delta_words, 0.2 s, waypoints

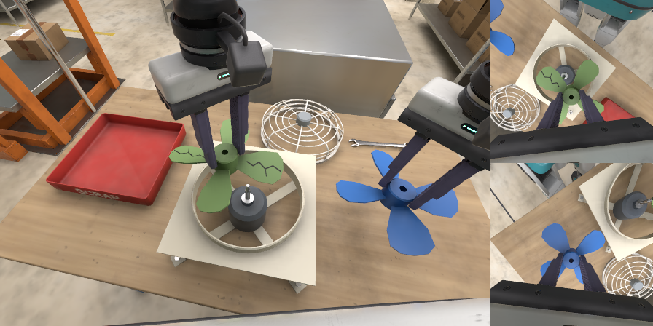R 257 319 185, 1 100 0, -63 0 77, 42. L -33 284 236, 1 100 0, -84 1 -55, 42. Base. Head -4 53. Camera 491, 0 80 60, 100 0 0

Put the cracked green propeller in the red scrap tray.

R left 86 up 17 away 11 tipleft 1 close 18 L left 84 away 44 tipaway 0 close 19 B500500500 E504499
